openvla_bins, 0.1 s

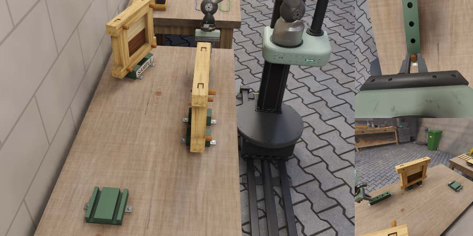R 133 -285 1767, -3 93 38, -100 -6 7, 17. Base. Camera 1006, 0 -76 -65

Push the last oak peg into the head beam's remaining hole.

128 122 123 128 128 128 0 128 128 128
